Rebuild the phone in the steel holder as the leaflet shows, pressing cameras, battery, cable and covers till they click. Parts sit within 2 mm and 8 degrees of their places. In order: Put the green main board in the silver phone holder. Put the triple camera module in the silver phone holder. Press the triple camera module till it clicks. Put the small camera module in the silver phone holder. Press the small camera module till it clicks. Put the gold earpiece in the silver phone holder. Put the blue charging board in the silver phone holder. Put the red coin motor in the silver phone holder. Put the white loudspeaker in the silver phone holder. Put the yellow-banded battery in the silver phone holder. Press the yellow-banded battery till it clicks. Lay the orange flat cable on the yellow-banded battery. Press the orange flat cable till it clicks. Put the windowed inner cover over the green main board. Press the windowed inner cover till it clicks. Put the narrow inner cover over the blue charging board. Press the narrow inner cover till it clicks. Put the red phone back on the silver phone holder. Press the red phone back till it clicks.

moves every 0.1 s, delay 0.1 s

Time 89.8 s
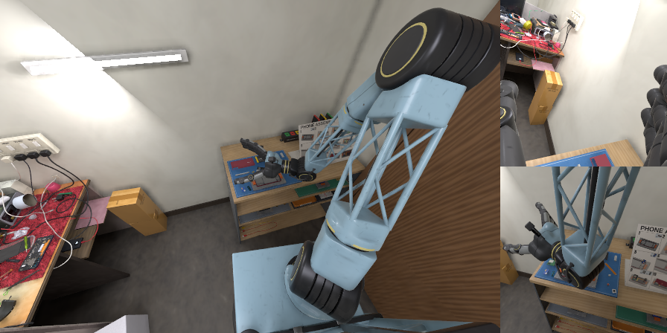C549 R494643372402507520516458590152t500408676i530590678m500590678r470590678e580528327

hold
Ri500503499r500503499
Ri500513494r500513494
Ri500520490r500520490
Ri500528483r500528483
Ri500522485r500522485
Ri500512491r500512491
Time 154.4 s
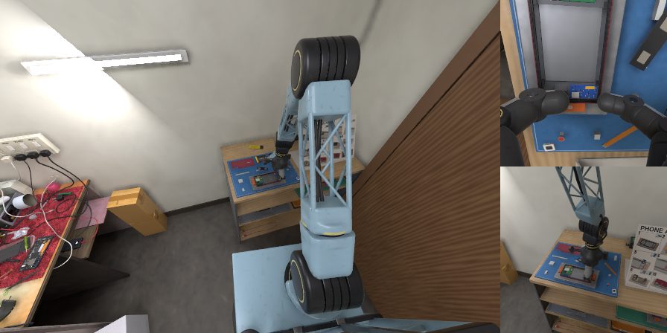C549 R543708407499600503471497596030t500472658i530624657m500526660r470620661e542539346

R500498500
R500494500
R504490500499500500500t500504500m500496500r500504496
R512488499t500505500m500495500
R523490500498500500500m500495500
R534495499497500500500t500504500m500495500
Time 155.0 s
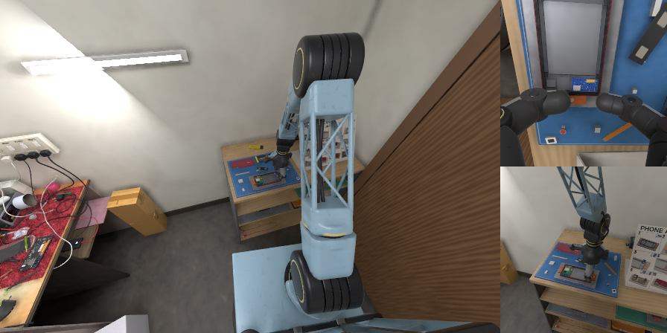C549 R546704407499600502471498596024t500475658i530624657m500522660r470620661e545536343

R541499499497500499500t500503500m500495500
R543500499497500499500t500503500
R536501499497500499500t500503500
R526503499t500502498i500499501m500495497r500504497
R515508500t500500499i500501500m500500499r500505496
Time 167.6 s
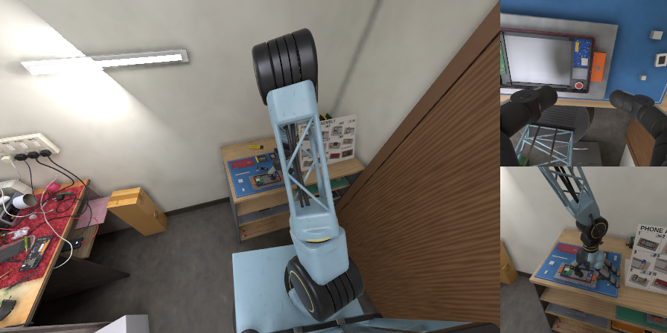C549 R548703398502600501597498525060t500457667i530625657m500541669r470624657e521537339

R518500508500542501500
R525500510500542501500
R531501511500542500500
R534500512500542500500
R537500513500543501500
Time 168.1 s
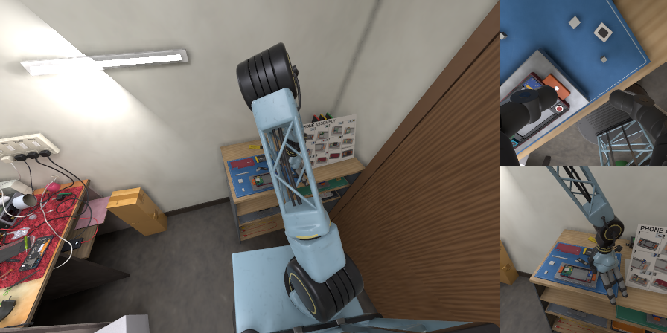C549 R562703404501600499581498442060t500457667i530625657m500541669r470625657e513546346

R537500513500539501500
R528500509500528500500
R516502505501517499500
R508509502501508499500
R503515501
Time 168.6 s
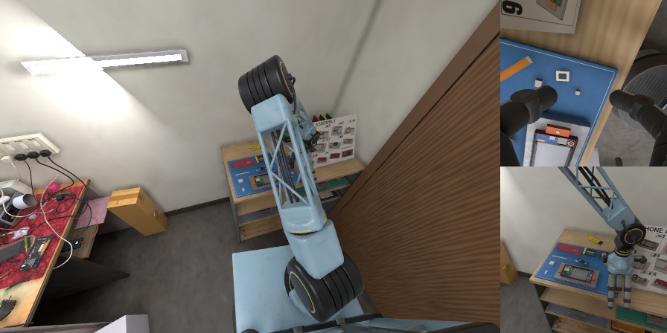C549 R574704408500600499547499412060t500457667i530625657m500541669r470625657e514552352

R500514501
R499508500500499500500
hold
R500501500
hold
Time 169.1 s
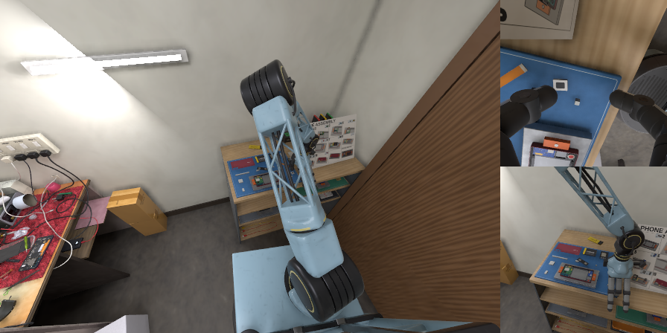C549 R574709408500600499547499412060t500457667i530625657m500541669r470625657e515555355

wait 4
R501504500
R502508500
R502509500
R501506500
R501502497
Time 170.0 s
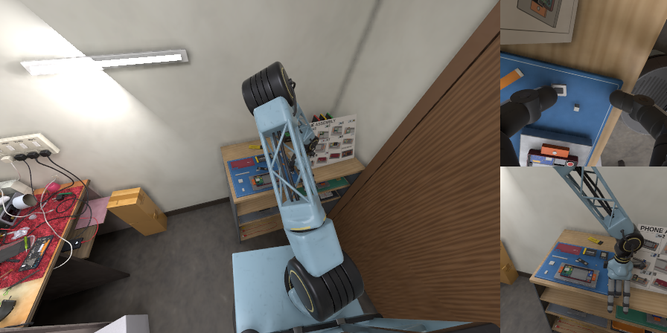C549 R575712408500600499547499412060t500457667i530625657m500541669r470625657e516557357

R502501494
R504500493
R504500493
R504500493
R503500493
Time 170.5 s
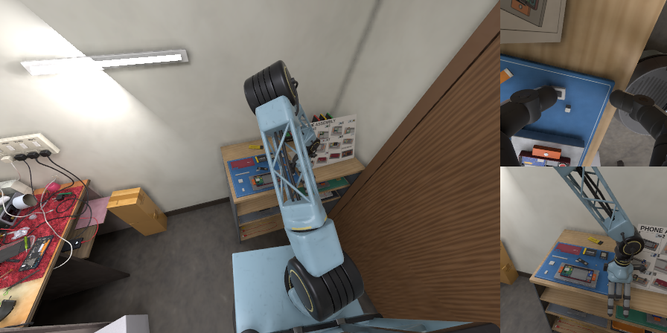C549 R576712405500600499547499412060t500457667i530625657m500541669r470625657e517556357

R504499493e501499499
R504499494e501499499
R503500494e502498499
R503500494e503498499
R502500495e502499500
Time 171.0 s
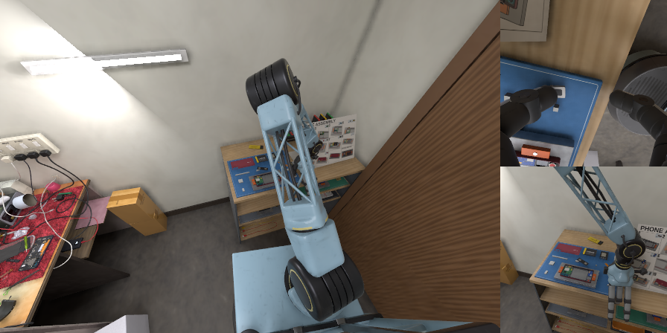C549 R578712402500600499547499412060t500457667i530625657m500541669r470625657e519554356

Re501500500
R500499501
R499497502
R499493501
R500491500t500502497m500498497
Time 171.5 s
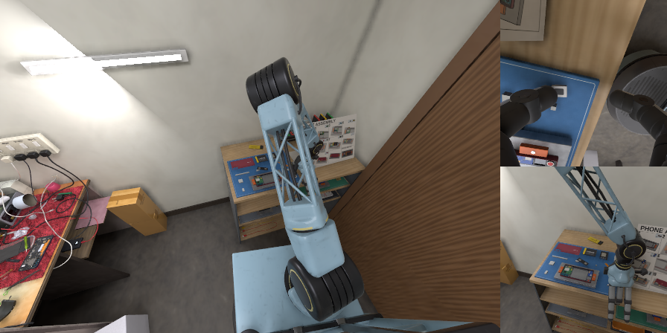C549 R578711402500600499547499412060t500457667i530625657m500541669r470625657e519554355

R501486500t500505492m500495492
R500482500t500508492m500492492
R499483500t500510494m500490495
R499488502m500490498
R494494513497500499500t500505499m500490499
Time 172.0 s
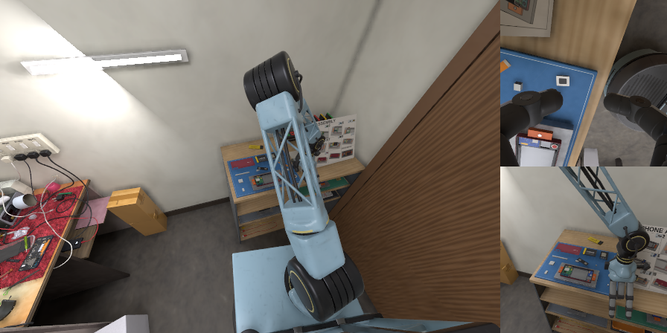C549 R578703402500600499547499412041t500467658i530625657m500531661r470625657e518550352

R488499524495500498500t500503500m500494499
R489507519t500504501m500494500
R496514508t500505501
R501517500500500500500t500505501m500497500
R500519500t500504500
